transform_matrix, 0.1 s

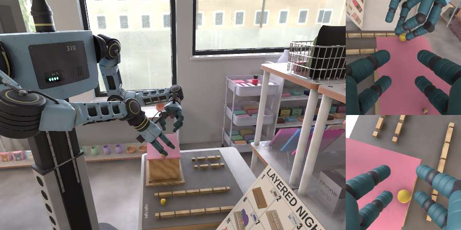R 437 160 190, 32 50 -80, 85 -53 0, 28, tips 18 -22 131, 19 22 131, -19 22 131, -19 -22 131. L 370 279 212, 39 -84 -38, -87 -47 13, 30, tips 19 24 131, 19 -23 131, -19 -23 131, -19 23 131. Base. Camera 884 -422 637, -53 75 -39, 82 57 -2
right matrix: 0.426 0.846 0.321 0.437 0.680 -0.533 0.503 0.160 0.597 0.004 -0.802 0.190; gripper: 0.028; thumb: 0.018 -0.022 0.131; index: 0.019 0.022 0.131; middle: -0.019 0.022 0.131; ring: -0.019 -0.022 0.131
left matrix: 0.292 -0.871 0.394 0.370 -0.279 -0.472 -0.837 0.279 0.915 0.134 -0.380 0.212; gripper: 0.030; thumb: 0.019 0.024 0.131; index: 0.019 -0.023 0.131; middle: -0.019 -0.023 0.131; ring: -0.019 0.023 0.131
base: 0.000 0.000 0.000

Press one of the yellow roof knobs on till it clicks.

right matrix: 0.426 0.846 0.320 0.438 0.680 -0.533 0.504 0.160 0.597 0.003 -0.802 0.176; ring: -0.019 -0.022 0.132
left matrix: 0.291 -0.871 0.394 0.370 -0.279 -0.472 -0.836 0.279 0.915 0.134 -0.381 0.212; gripper: 0.031; thumb: 0.019 0.024 0.130; middle: -0.019 -0.022 0.131
